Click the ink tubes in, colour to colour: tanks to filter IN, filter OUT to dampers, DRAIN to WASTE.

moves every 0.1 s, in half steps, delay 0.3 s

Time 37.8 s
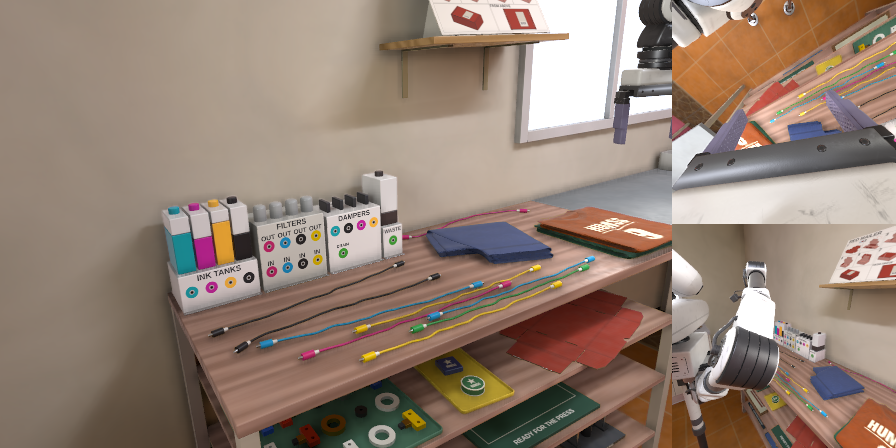C517 R642537478500600500402500482110e721523478

hold
R500494500
R500482500e500482500
R500464500e500464500
R500450500e500452500
R500444500e497450499
R500450500e498452501
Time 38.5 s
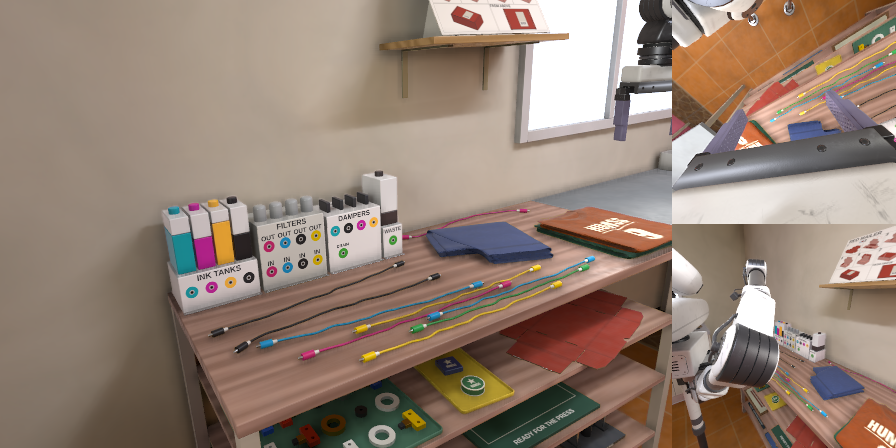C517 R642533478500600500402500482110e721520478

R500456500e500456500
R500468500e504462501
R500482500e504474501
hold
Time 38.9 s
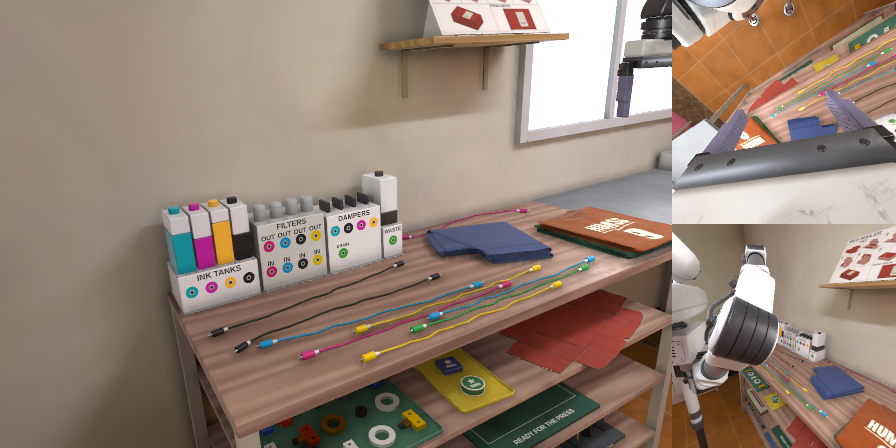C517 R642522478500600500402500482110e721510478

hold
hold
hold
hold
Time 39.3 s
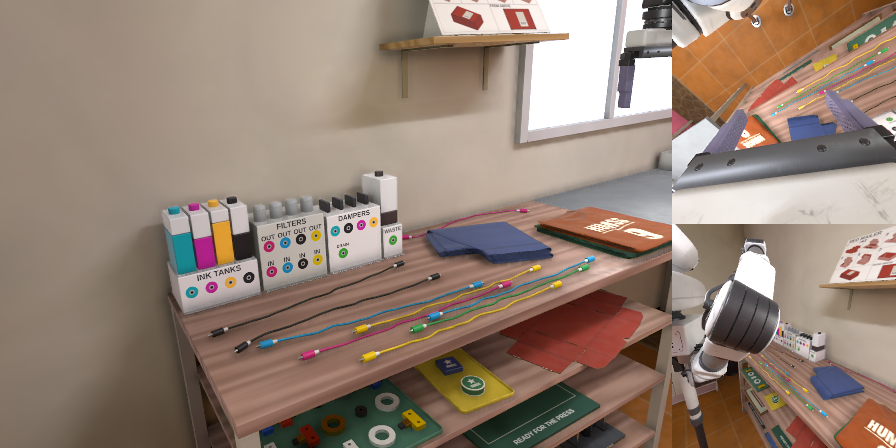C517 R642520478500600500402500482110e721507478

B502503504
B505510510
B509518519
B513525526
B516532534
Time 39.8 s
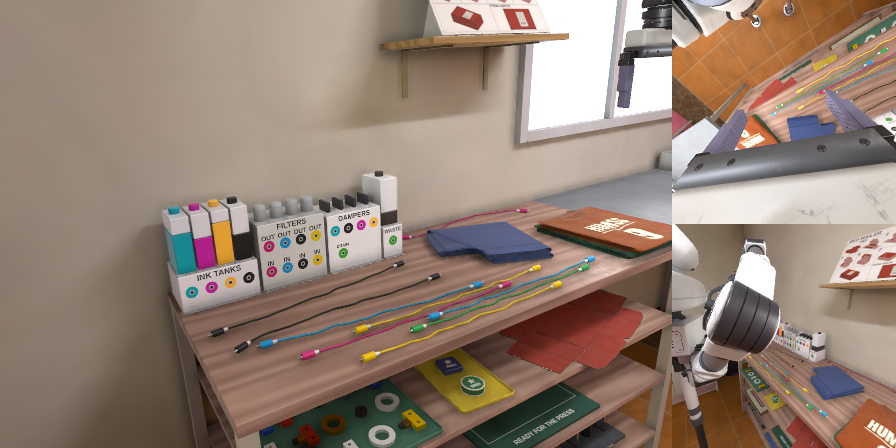C517 R640520478500600500402500481110e718507479

B518537539
B519540543
B520542544
B520543545
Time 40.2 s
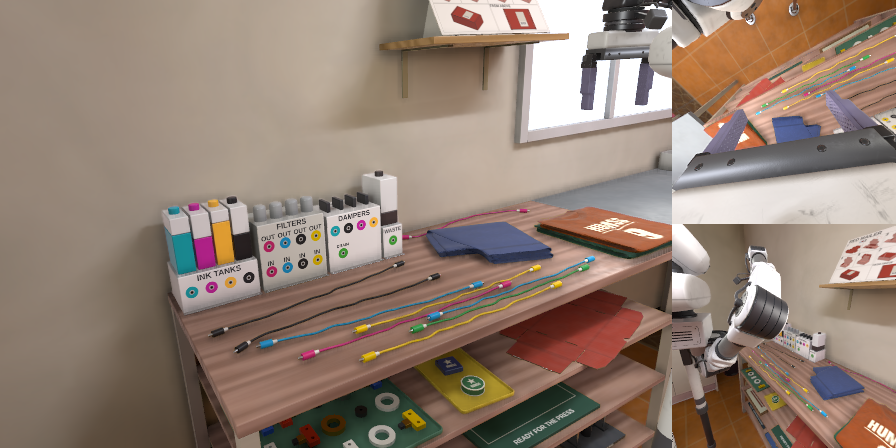C517 R618520478500600500404500472110e696507486

B520542543
B519538541
B517534536
B514528531
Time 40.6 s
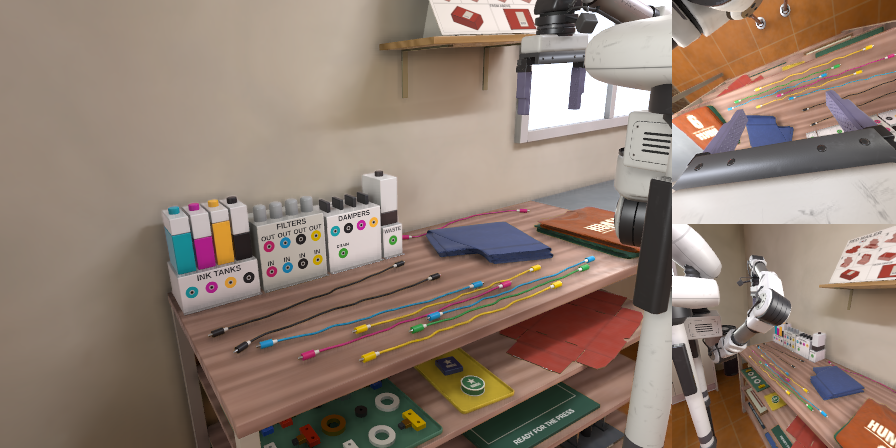C517 R586520475500600500408500460110e663507492

B510522523
B507514515
B503507507
hold
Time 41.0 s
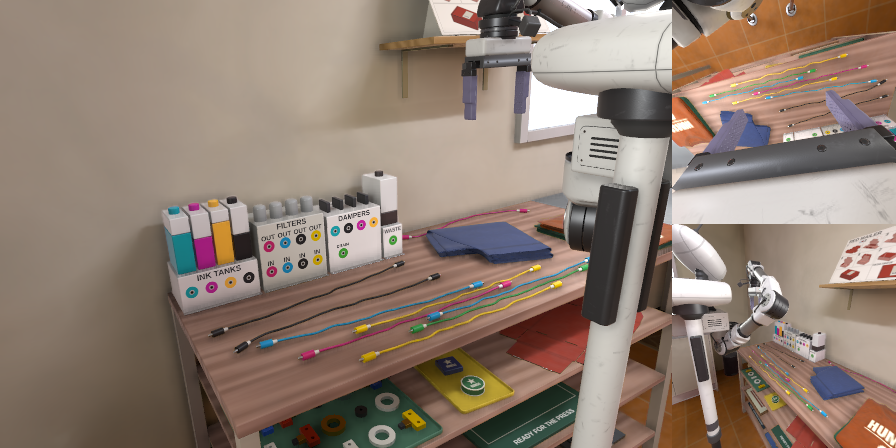C517 R564520470500600500412500452110e639507494

hold
hold
hold
hold
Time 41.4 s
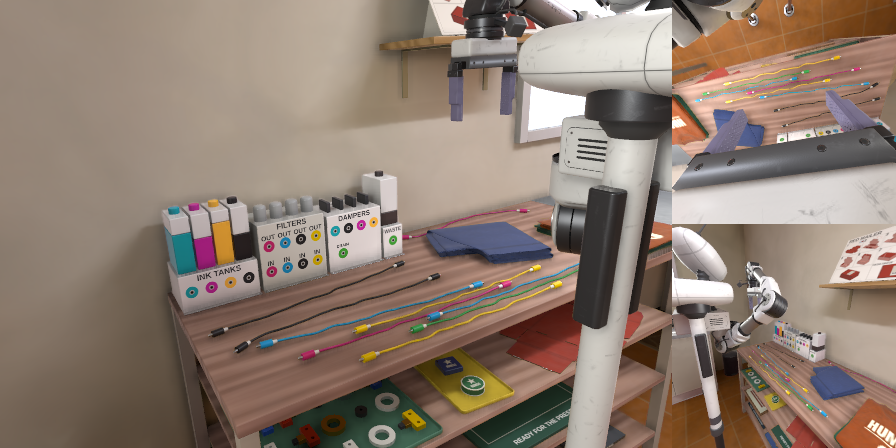C517 R561520469500600500413500451110e636507494

hold
R482512502500500500460
R461528505500502500460
R437546509495510498460
R421556510490518495500e450492520
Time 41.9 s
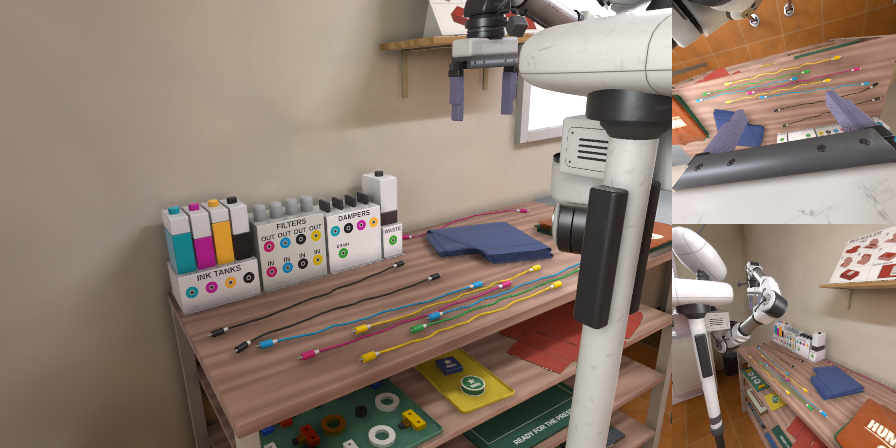C517 R561520469500600500413500451110e635507495

R411564512488526496460e431502534
R408568511486530496460e417524554
R407568511484532497460e405548569
R404568510484532497471e399564569
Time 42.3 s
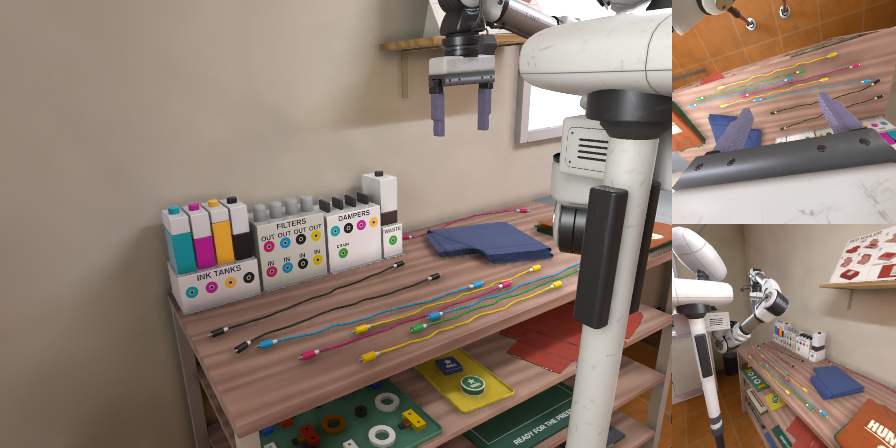C517 R548530471502600495409500459077e625505499

R404568510484532497500e402570559
R404568510484532497500e415566547
R404568510483532500500
R404568510484534501500
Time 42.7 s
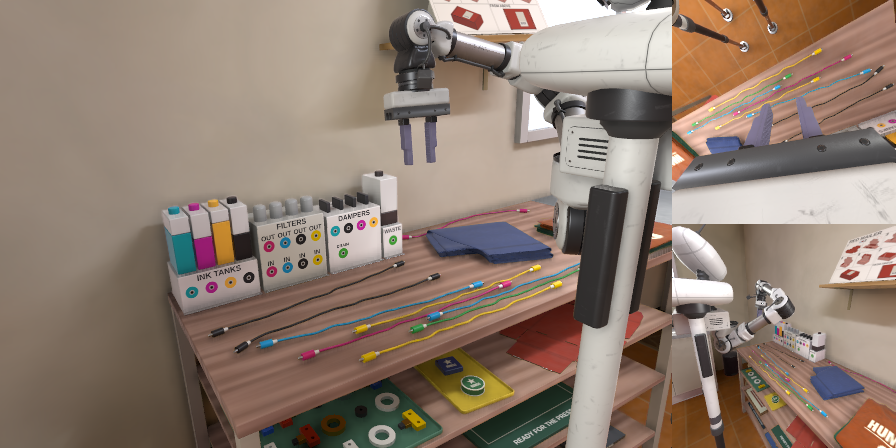C517 R529544473504599484402500480027e606516512

R402568511484534501500
R402566511484532503500
R402568511484532503500
R402568511484532503500
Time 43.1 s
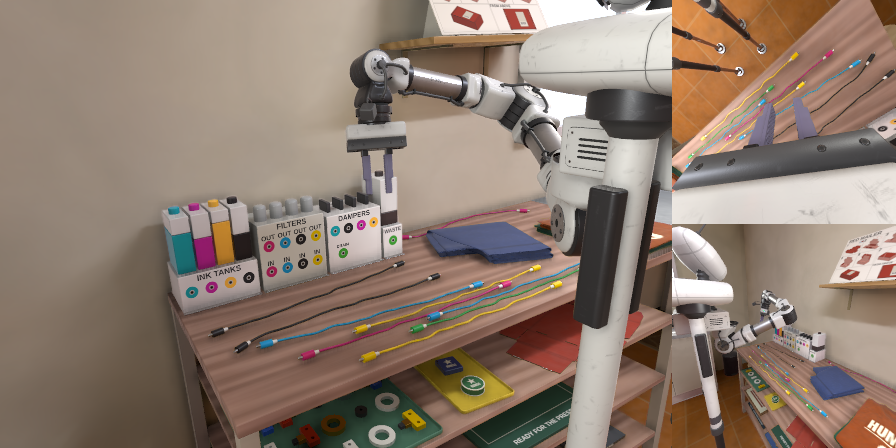C517 R510557475500596472400500502027e592525516

R400568511483534506500
R400566511484534508500
R400566511484532508500
R399566514486532507500
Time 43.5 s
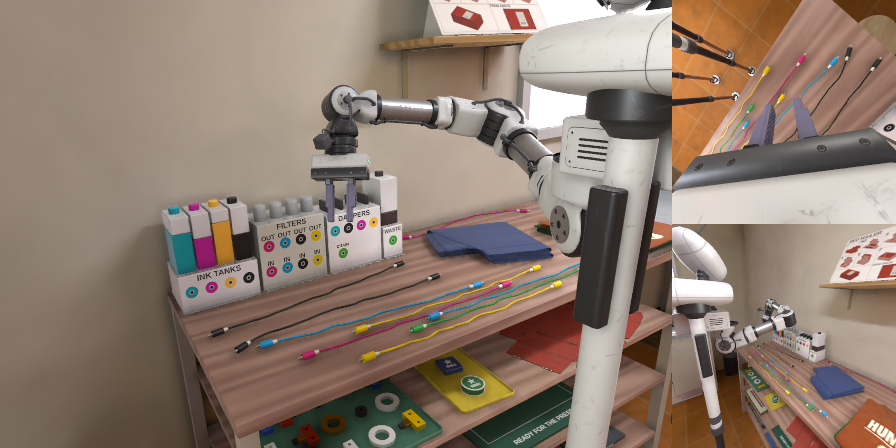C517 R490571477492592462403501524027e581533518

R399566514486534509500
R399566514487534511500
R399566514487534511500e455546492
R399566514487532511500e449546488
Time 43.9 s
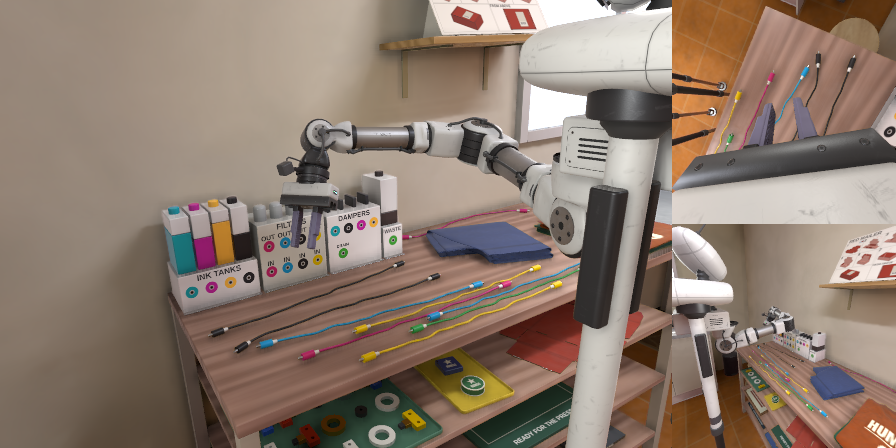C517 R470584479478587456411501545027e570543518

R400566516488532513500e453550487
R404564516488532513500e452552485
R419554516491528510500
R437540509493522509500
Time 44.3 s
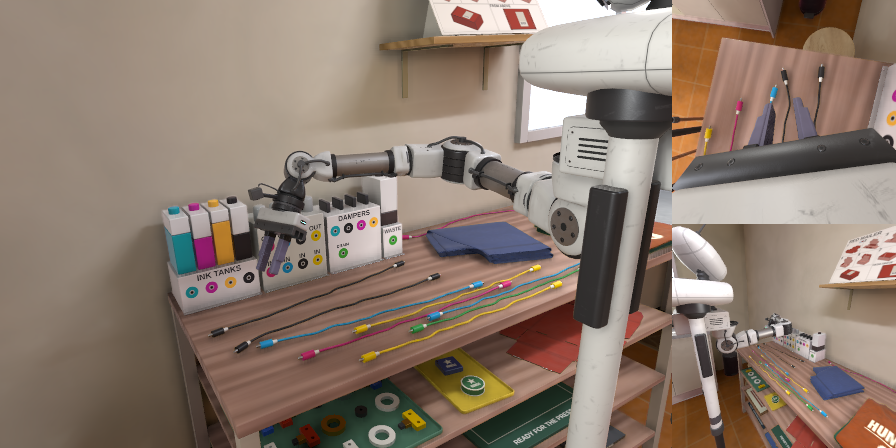C517 R449597482463581455423500564027e560553516

R462526507496514508500
R479512505
R491504503501504502500
hold
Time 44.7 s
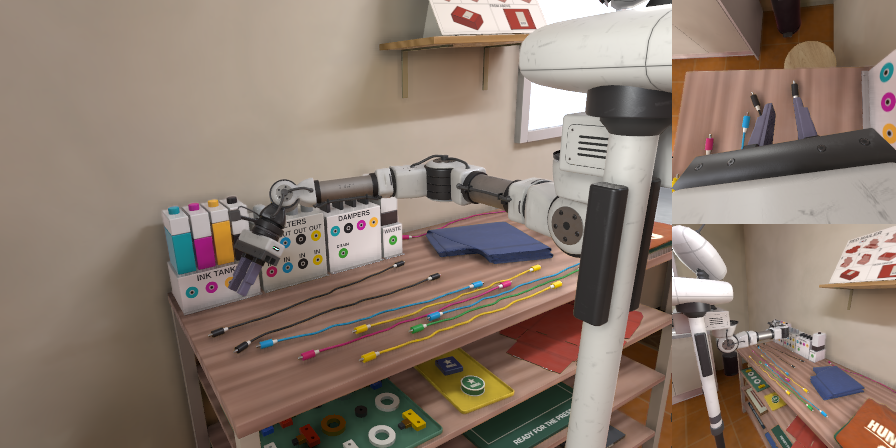C517 R434607484450575457435500576027e554560513

R498500501
hold
hold
hold
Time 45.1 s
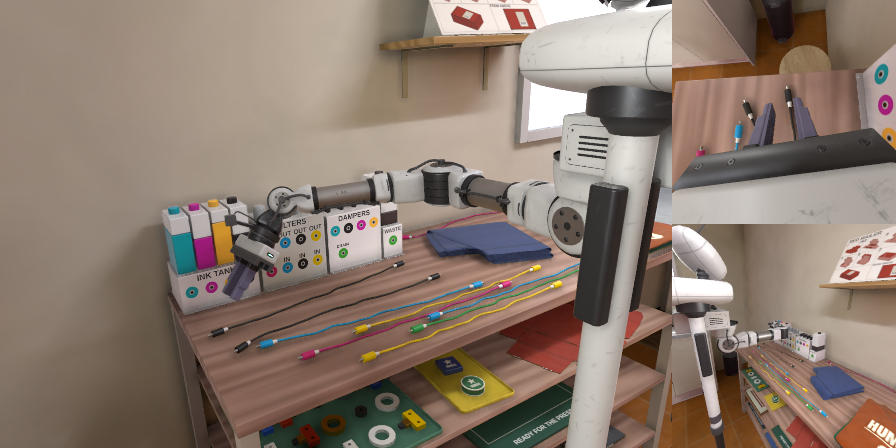C517 R433608485448575458437500578027e553560513

R490520495498502501494
R481540488498504501500
R472558480500504500500
R469562477500506500500
R472560480
R480552486
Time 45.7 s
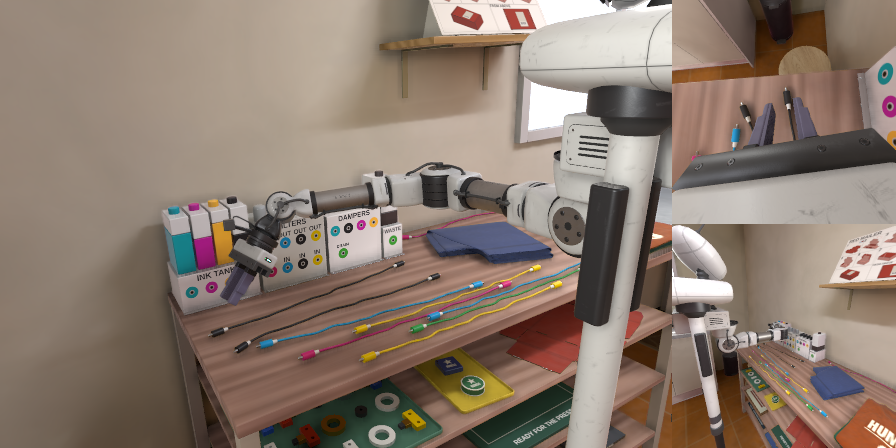C517 R430613484447574459439500579027e550564511

R489536493
R495522498
hold
hold
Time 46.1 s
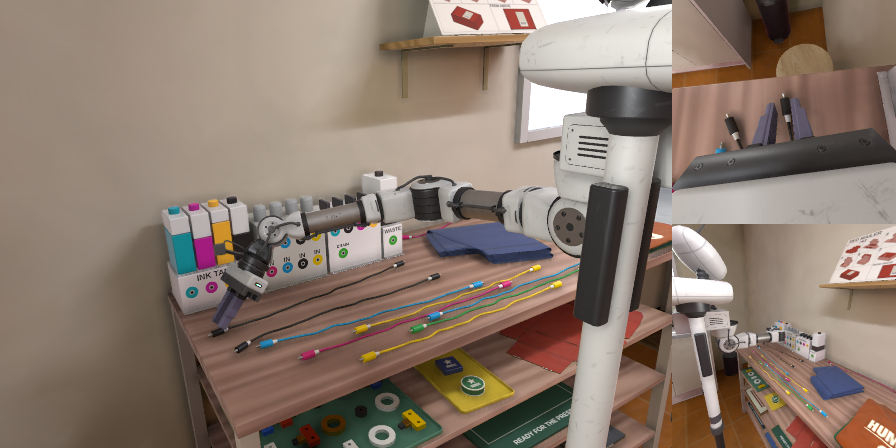C517 R425625480446574460440500580021e546569508

hold
R500500500500500500479
hold
hold
hold
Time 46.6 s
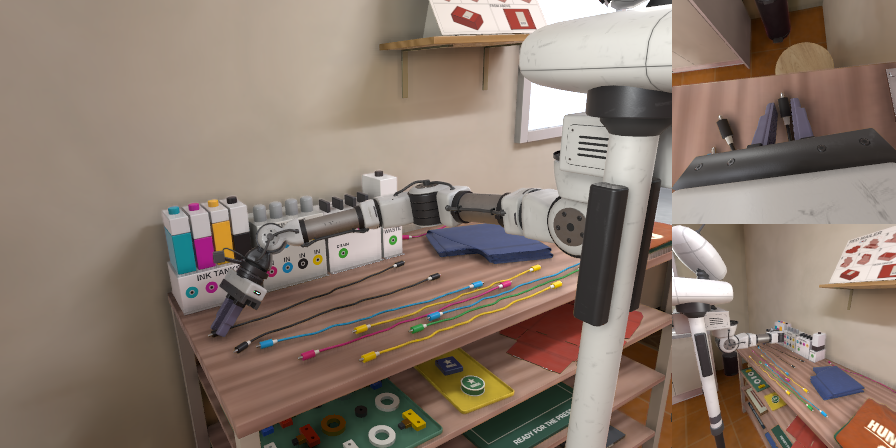C517 R424627480446574460441500580021e546570507

hold
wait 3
R501478504500508500500
R503458509500516500500
R507446519502526499500
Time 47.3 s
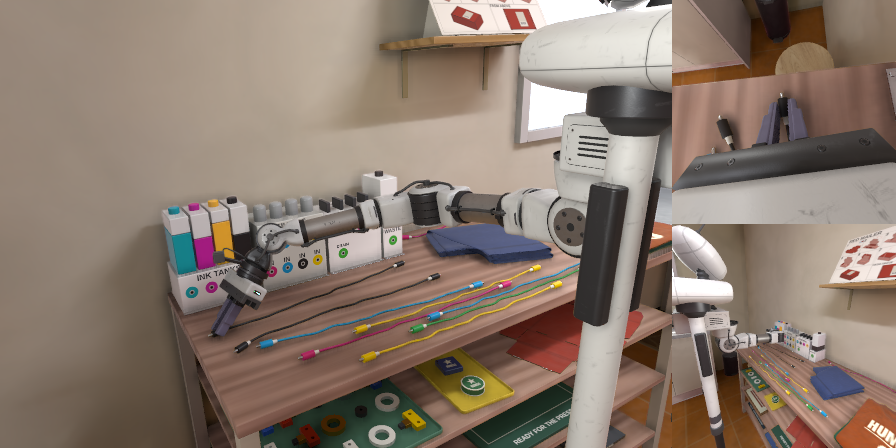C517 R424627480446574460441500580013e545570507

R510452522502534499500
R511462526500538500500
R511476526500538500500e517426505
R512484528500540500500e511418496
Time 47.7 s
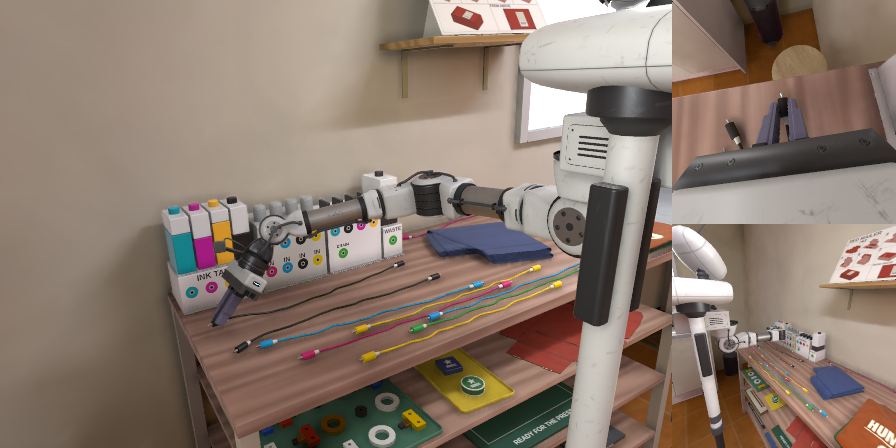C517 R425619482441574468452500588013e549560510

R514486527500540500500e504414488
R514484527500540500500e500418483
R513486525500540500500e497428478
R514488527500540500500e500458487
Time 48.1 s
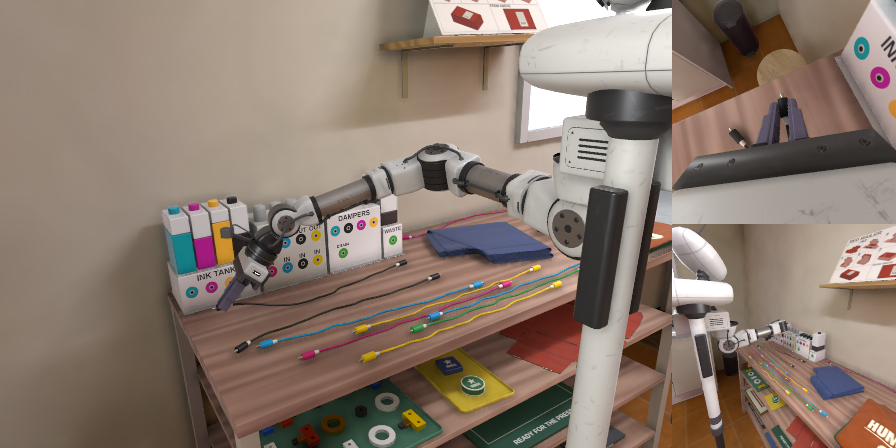C517 R428614487435574485477500597013e552544510

R514488527500540500500e505482496
R514490527500542500500e506506506
R514492527500542500500e504510505
R516494526500540500500
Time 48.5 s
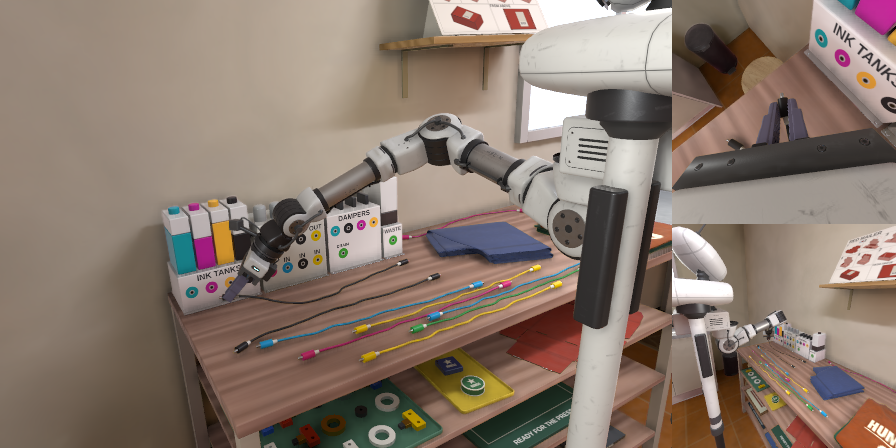C517 R431611493433574503504500600013e552534508

R516496526500540500500
R517498524500540500500
R517500524500540500500
R517502526500540500500
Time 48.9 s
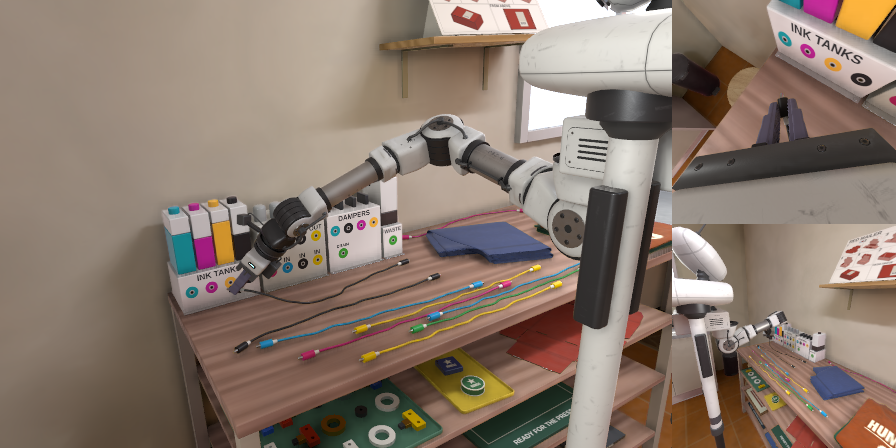C517 R434610498437574522532500595013e552535508

R517502526500540500500
R519504525500540500500
R519504523500540500500e478500486
R519506523500540500500e478498484
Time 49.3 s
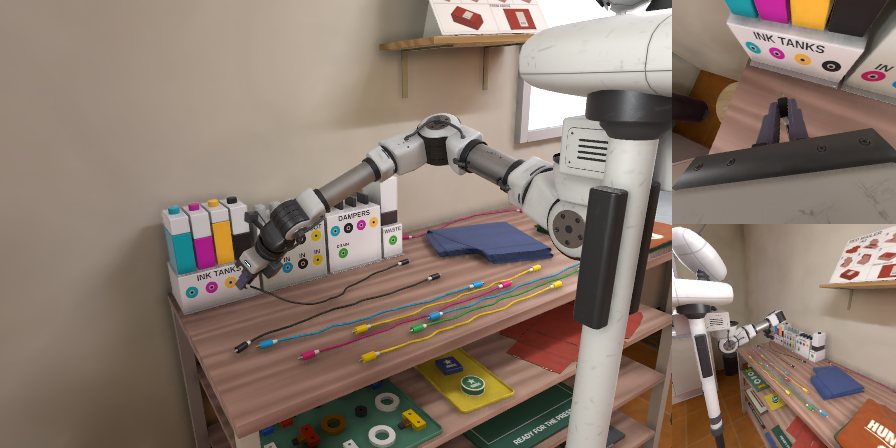C517 R437610503445574538557500582013e549535506

R519506525502538499500
R511514532502534499500
R501522540500528500500
R491528541
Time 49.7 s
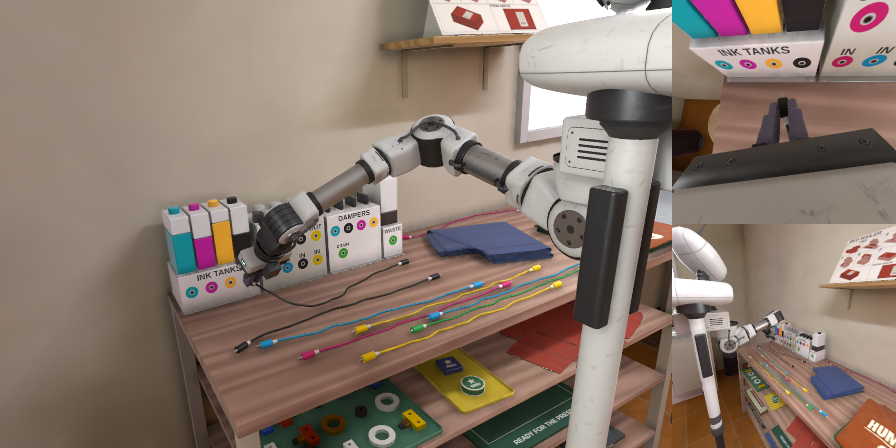C517 R441611508458575552578500563013e545535504

R486524539500506500500
R486514528
R490504514
R496500506
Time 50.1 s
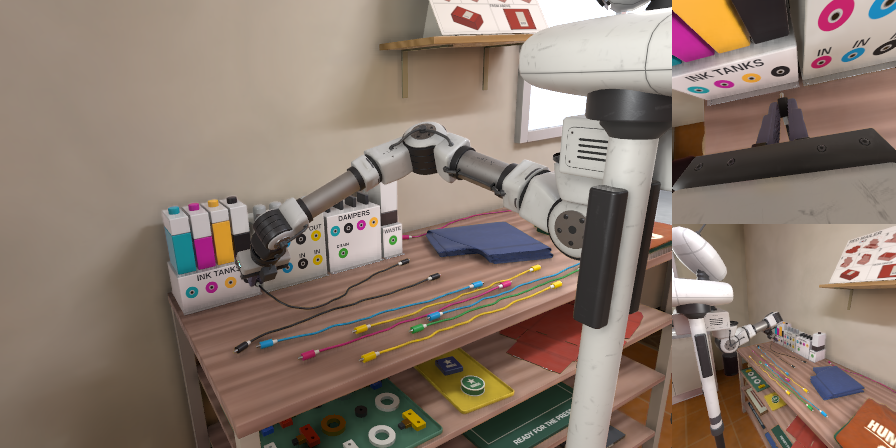C517 R441615516467575558587500549013e542540503

R497500503
R499500503
hold
hold
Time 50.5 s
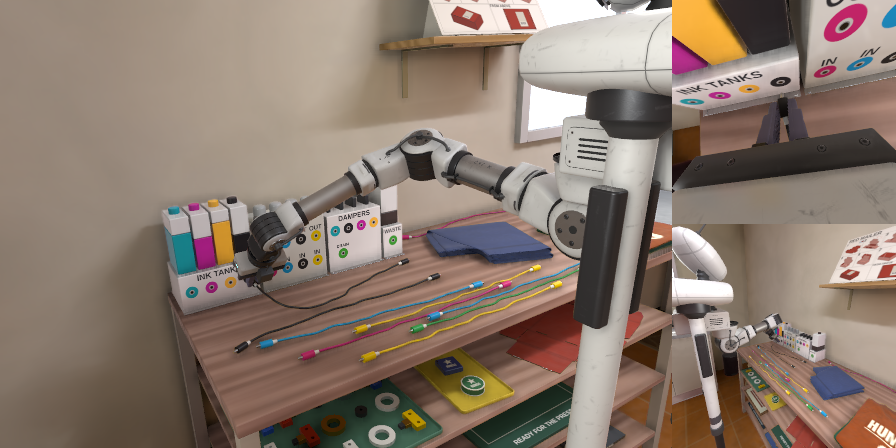C517 R439616519467574558587500549013e541541502

R498502507497498499500
R496504512
R494502513497498499500
R495500510
